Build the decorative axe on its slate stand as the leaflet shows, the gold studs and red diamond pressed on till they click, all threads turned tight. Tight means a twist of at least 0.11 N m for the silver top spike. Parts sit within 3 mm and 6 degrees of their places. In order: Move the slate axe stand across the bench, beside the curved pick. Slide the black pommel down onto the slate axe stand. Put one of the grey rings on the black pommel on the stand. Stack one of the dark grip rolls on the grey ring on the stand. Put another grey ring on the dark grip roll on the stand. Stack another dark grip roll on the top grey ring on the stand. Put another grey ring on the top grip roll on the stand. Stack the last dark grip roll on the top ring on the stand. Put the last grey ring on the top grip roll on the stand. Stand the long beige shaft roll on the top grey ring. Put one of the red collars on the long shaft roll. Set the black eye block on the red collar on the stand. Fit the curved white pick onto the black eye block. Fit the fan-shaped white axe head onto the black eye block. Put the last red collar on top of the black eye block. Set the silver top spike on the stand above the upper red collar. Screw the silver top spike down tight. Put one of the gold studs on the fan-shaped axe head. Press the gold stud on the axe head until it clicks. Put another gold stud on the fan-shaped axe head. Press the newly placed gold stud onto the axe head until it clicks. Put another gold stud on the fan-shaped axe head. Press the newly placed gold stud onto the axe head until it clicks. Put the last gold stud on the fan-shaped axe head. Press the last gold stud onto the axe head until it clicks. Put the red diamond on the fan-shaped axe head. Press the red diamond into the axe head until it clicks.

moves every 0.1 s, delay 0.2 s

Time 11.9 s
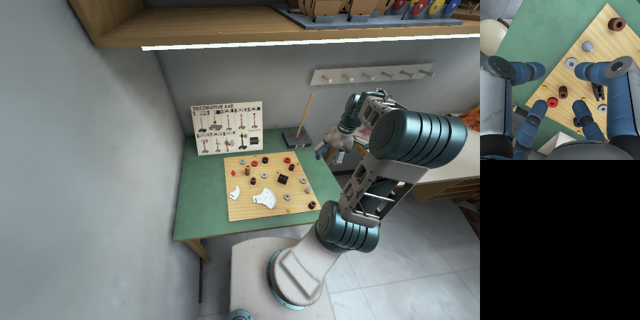C550 R604636370500600500400500500060t500461658i539500658m500539658r461500658e582549305

B555502545
B549502539
B539501532
B526501521
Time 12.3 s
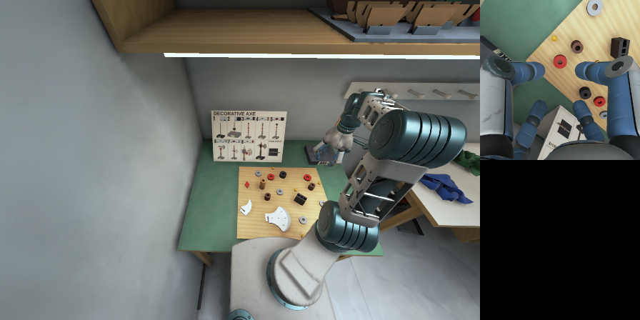C550 R603636370500600500400500500060t500461658i540500658m500540658r460500658e582549304

R501499498 B512500509
R502499498
hold
hold
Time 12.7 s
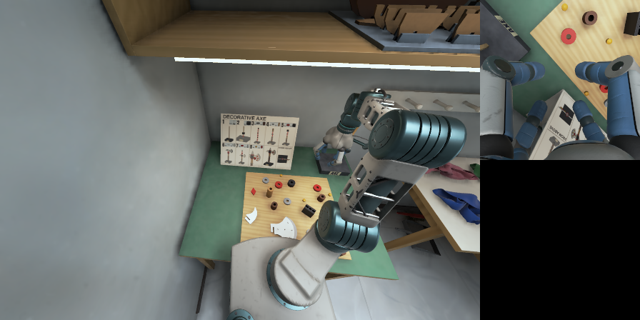C550 R604636370500600500400500500060t500461658i540500658m500540658r460500658e582549305

hold
hold
R508493505504502499500
R517486512509504498500
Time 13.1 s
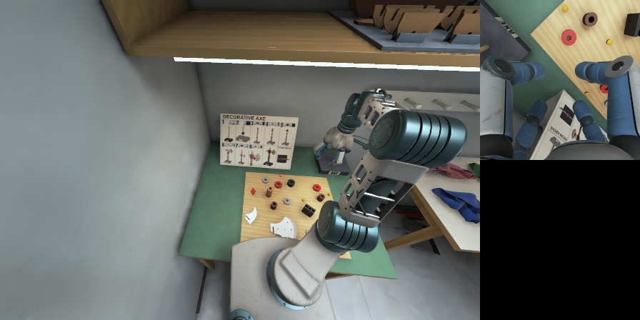C550 R604636370500600500400500500060t500461658i540500658m500540658r460500658e582549305

R526481517514506494500
R530478521517506489500
R531476524518506484500
R530476526517506479500
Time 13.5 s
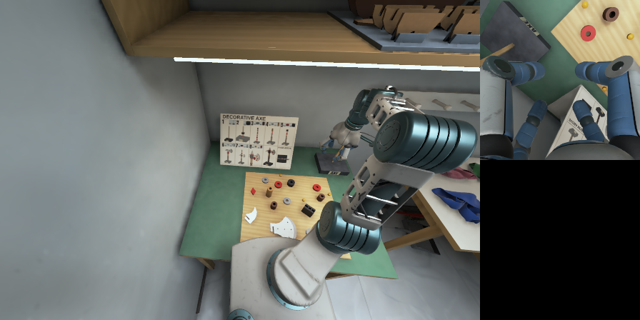C550 R614629377509598517401508508060t500461658i540500658m500540658r460500658e582548301

R528478526514504477500
R526479525511502477500
R522484522508501482500
R517489516505500487500
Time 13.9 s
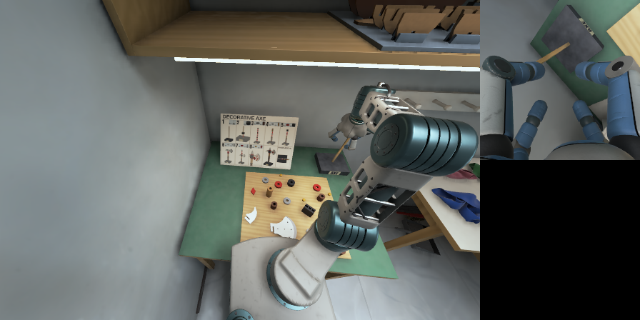C550 R627619388538586535407533518061t500461658i540500658m500540658r460500658e578547300

R509495509502500492500
R503498503
hold
hold
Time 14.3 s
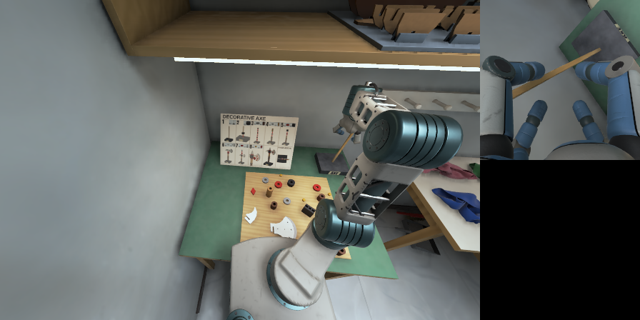C550 R632616392548579538412544520061t500461658i540500658m500540658r460500658e577548303

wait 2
R502504502
R505508504t500506500i495500500m500495500r505500500
R508512506501500501500
R509514507t500506500i495500500m500495500r505500500
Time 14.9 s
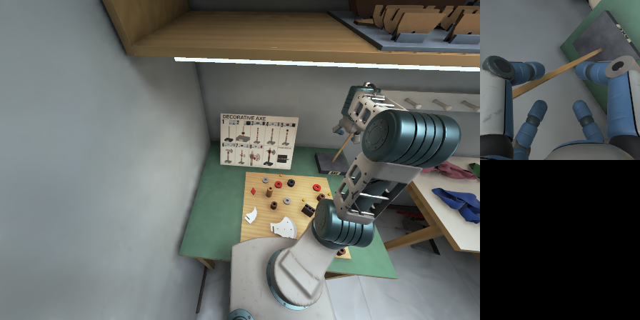C550 R633618393548579538412544520059t500462658i539500658m500539658r461500658e578548304

R510516507t500501500i499500500m500499500r501500500
R510516508t500506498i491500497m500491497r509500497
R510516508t500501500i497500500m500497500r503500500
R509514507t500505498i493500498m500493498r507500498
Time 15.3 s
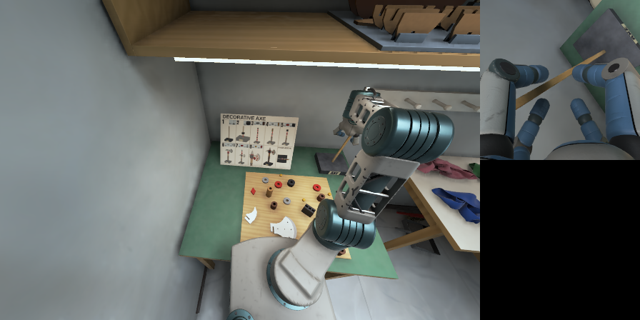C550 R637624396547579539412543520048t500467657i534500657m500534657r466500657e580550309

R507512505t500499501i502500501m500502501r498500501
R505508504t500499501i502500501m500502501r498500501
R502504502
Rt500499500m500501501
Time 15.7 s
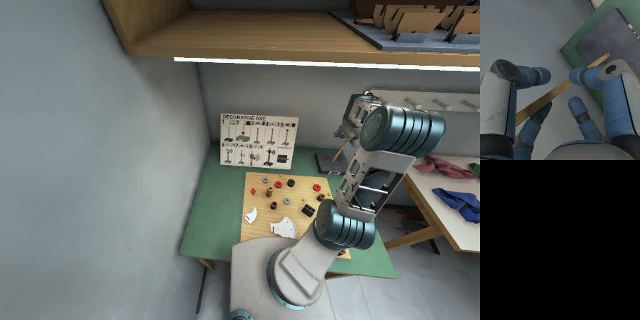C550 R640630399547579539412543520043t500469657i531500657m500531657r469500657e583552313

R500500500
Rt500506500i495500500m500495500r505500500
Rt500505500
Rt500505500i495500500m500495500r505500500
Rt500505500i495500500m500495500r505500500
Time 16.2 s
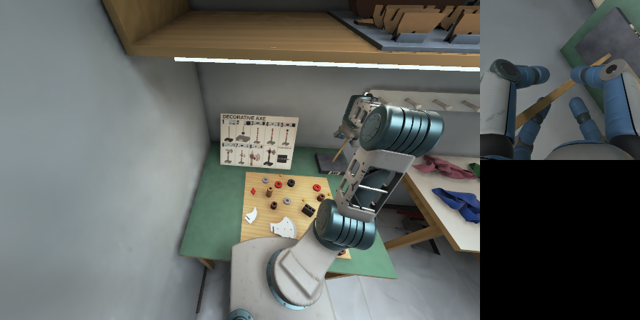C550 R640630399547579539412543520041t500471658i530500657m500530658r470500657e583552313

Rt500505500i495500500m500495500r505500500
Rt500505500i495500500m500495500r505500500
Rt500505500i495500500m500495500r505500500
Rt500505500i495500500m500495500r505500500
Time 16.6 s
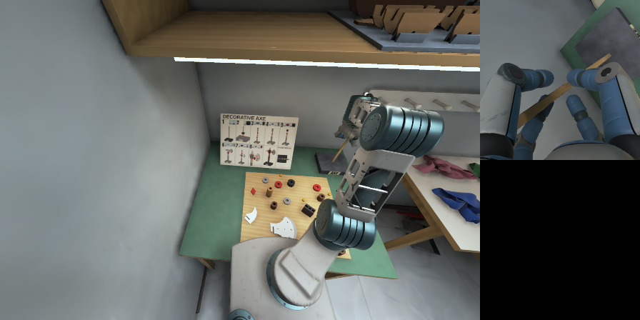C550 R640630399547579539412543520028t500477658i524500657m500524658r476500657e583552313

Rt500505500i495500500m500495500r505500500
Rt500505500i495500500m500495500r505500500
Rt500505500i495500500m500495500r505500500
Rt500505500i495500500m500495500r505500500
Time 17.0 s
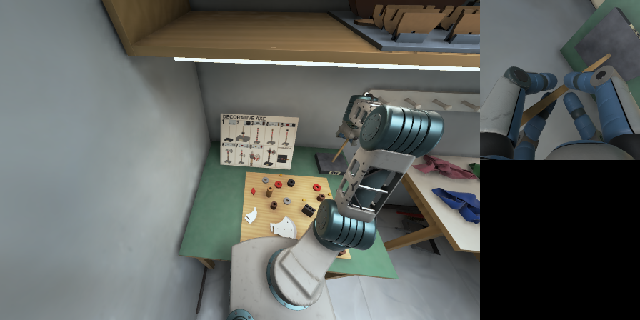C550 R640630399547579539412543520017t500483658i519500657m500519658r481500657e583552313

Rt500506500i495500500m500495500r505500500
Rt500500499i495500500m500500499r505500500
Rt500502499i499500500m500497499r501500500
Rt500512493i485500491m500483490r515500491
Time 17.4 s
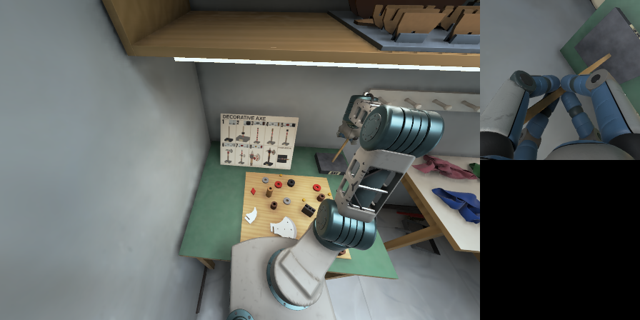C550 R640630399547579539412543520010t500487659i514500658m500516659r486500658e583552313

Rt500521488i473500481m500470481r527500481
Rt500521488i473500481r527500481
hold
Rt500520488m500472482r527500482
R499499500i473500482m500471482r528500481
Rt500521487i473500481m500470480r528500480
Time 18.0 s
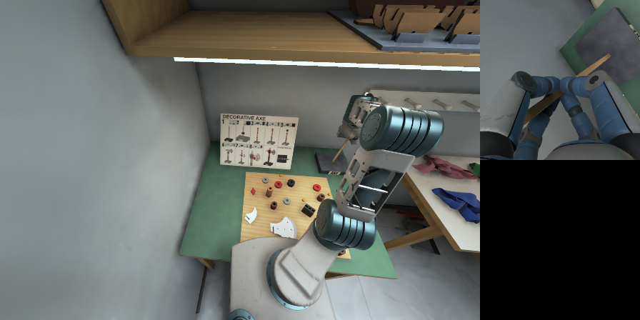C550 R640630399547579539412543520006t500489657i511500656m500513657r489500657e583552313

Ri472500481r529500479
Rt500522486i471500480m500469479
Ri471500479r530500478
R499497500t500523485i470500478m500468478r531500477
R499494500i469500478m500467477r532500476
R499491500t500525484i467500476m500465475r534500474
R499486500t500526482i466500473m500464473r535500472
R499481500
R500477500i465500473m500463472
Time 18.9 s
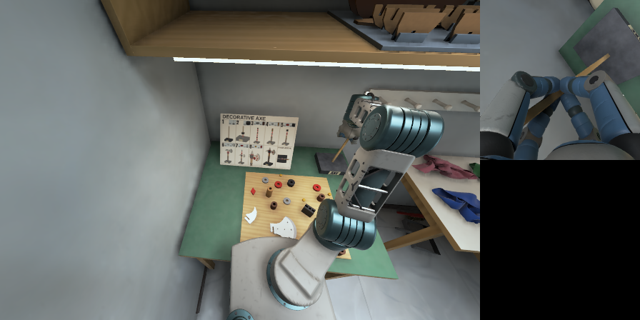C550 R640630399546580538411542519006t500489657i511500656m500513657r489500657e582552313

R500478498
R498476497
R497478497
R497482498
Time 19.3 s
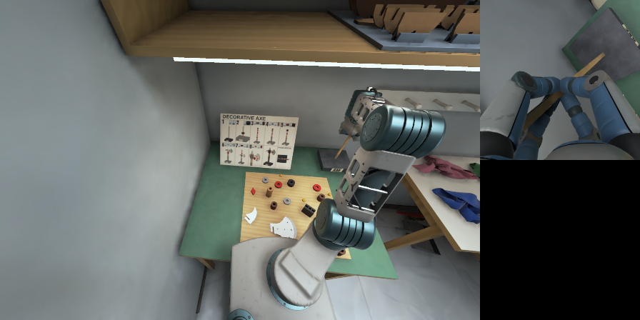C550 R640624399547580538412542520005t500489657i511500656m500513657r489500657e582551311

R498490498
hold
R499493498
R499492498501500498500
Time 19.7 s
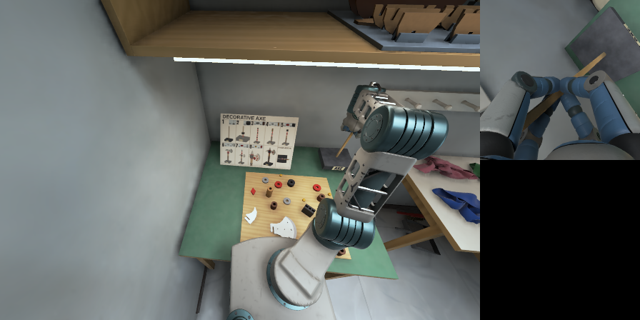C550 R640620399547580538412542520005t500489657i511500656m500513657r489500657e581551310

hold
hold
hold
hold
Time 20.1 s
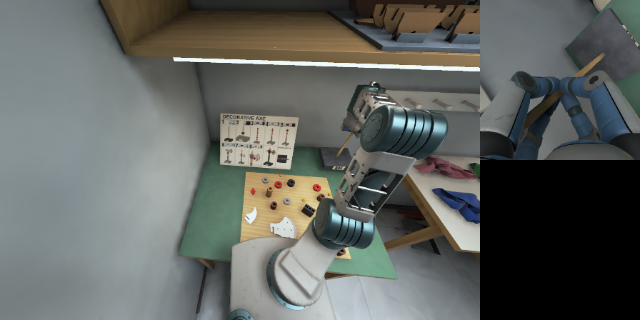C550 R640620399547579538412543520005t500489657i511500656m500513657r489500657e581551310

R497493498
R496492497
hold
hold
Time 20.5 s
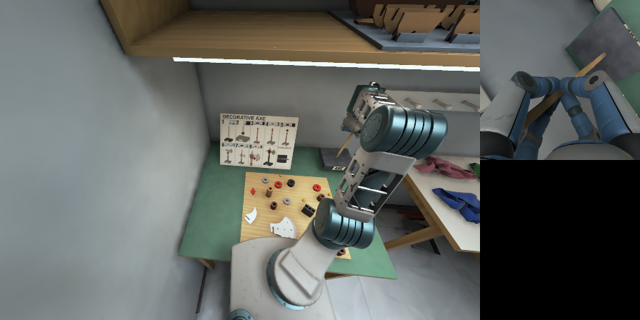C550 R640620399547579538412543520005t500489657i511500656m500513657r489500657e581550310

hold
R496491492501499498500
R492488485500498498500
R489485480499497497500
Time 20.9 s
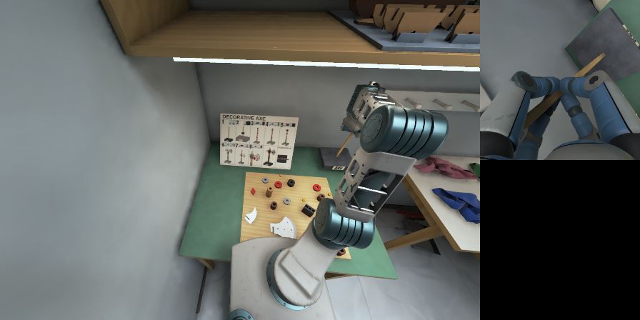C550 R639620398547579538412543520005t500489657i511500656m500513657r489500657e580550309

R487485478498497497500
R485485475497497497500
R482484472497496497500
R479482469496495497500
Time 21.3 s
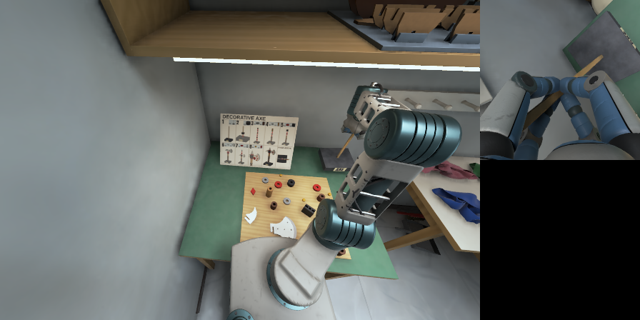C550 R635617391548579538412546515005t500489657i511500656m500513657r489500657e578548300

R478482468496495496500
R475483469496495496500
R473484469495495496500e495500470
R472485471495495496500e497502473
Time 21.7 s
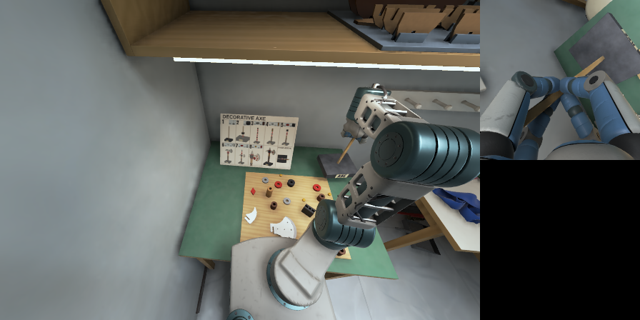C550 R628612379548579537413550506005t500489657i511500656m500513657r489500657e573546287

R471486472495495497500e496504476
R468487474495496497500
R466488475495496497500
R466490477495496497500
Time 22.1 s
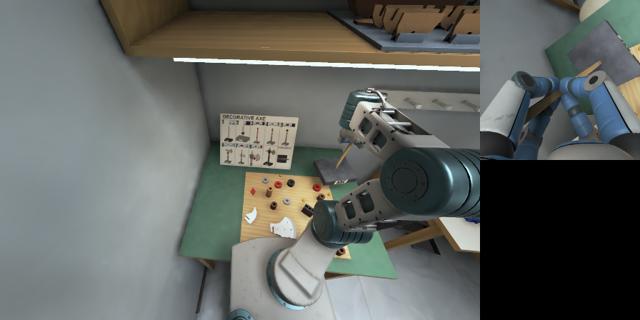C550 R616608367548580535415553496006t500489657i511500656m500513657r489500657e572548276

R465491479495496497500
R463492481495497497500
R462493482494497497500
R461494483494497497500
